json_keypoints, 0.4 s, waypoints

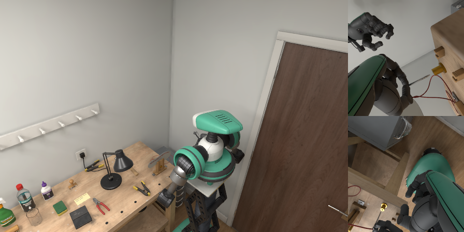R 338 -217 92, 19 91 -37, -1 -37 -93, 6, tips 18 32 106, 18 62 108, 6 44 74, -10 40 66, -22 40 59. L 368 -77 82, 98 -1 -19, 1 100 0, 0, tips 17 -39 106, 19 -52 108, 7 -45 63, -10 -43 56, -22 -42 51. Base. Camera -566 968 1406, 58 -62 -52, -72 -70 3
{"right": {"points": [315.2, -326.1, 136.0, 337.7, -211.9, 104.0, 337.5, -221.7, 79.6], "thumb": [17.5, 31.7, 106.1], "index": [18.1, 62.2, 107.9], "middle": [6.1, 43.7, 73.9], "ring": [-9.7, 40.4, 65.7], "little": [-21.8, 39.5, 59.2]}, "left": {"points": [250.2, -75.9, 105.2, 368.1, -66.7, 82.4, 367.9, -86.7, 82.3], "thumb": [17.5, -38.8, 106.4], "index": [19.0, -51.6, 108.5], "middle": [6.9, -44.6, 63.0], "ring": [-10.1, -43.2, 55.9], "little": [-22.3, -41.8, 50.8]}, "base": [0.0, 0.0, 0.000]}

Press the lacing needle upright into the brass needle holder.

{"right": {"points": [315.4, -326.1, 136.0, 337.8, -211.9, 103.8, 337.6, -221.7, 79.6], "thumb": [17.6, 31.6, 106.2], "index": [18.1, 62.0, 107.8], "middle": [6.0, 43.9, 74.1], "ring": [-9.8, 40.5, 65.8], "little": [-21.7, 39.5, 59.3]}, "left": {"points": [249.0, -75.4, 102.5, 366.8, -66.4, 79.1, 366.6, -86.4, 79.2], "thumb": [20.4, -55.8, 95.3], "index": [23.1, -35.5, 96.3], "ring": [-10.3, -43.3, 55.8], "little": [-22.0, -41.8, 50.7]}, "base": [-0.1, 0.1, 0.000]}
